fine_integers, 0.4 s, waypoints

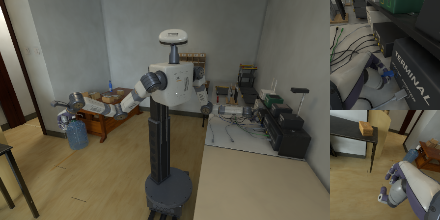R -191 -693 242, 5 -33 -94, -99 -13 0, 11, tips 17 28 106, 17 66 108, 7 43 74, -10 40 66, -21 39 59. L 475 648 40, 56 28 -78, 44 -90 0, 3, tips 15 -35 124, 16 -60 125, 7 -45 63, -10 -43 56, -22 -42 51. Base. Camera 846 -832 719, -67 63 -39, 68 73 -1
-19143,-69272,24226,21781,-19090,3743,1129,1730,2811,10615,1734,6563,10809,660,4317,7386,-1028,4043,6605,-2122,3928,5921,47548,64765,3951,-27571,-6309,-9687,280,1511,-3500,12400,1553,-6044,12505,680,-4515,6293,-1026,-4262,5610,-2194,-4178,5101,0,0,0

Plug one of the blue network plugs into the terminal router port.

-19101,-69264,24238,21746,-19106,3715,1161,1737,2773,10624,1763,6609,10830,659,4324,7402,-1032,4053,6557,-2086,3927,5911,48138,64815,4034,-27190,-7165,-9515,0,2008,-7101,10549,2354,-2391,10404,676,-4522,6294,-1051,-4248,5600,-2153,-4179,5088,-3,-3,-2
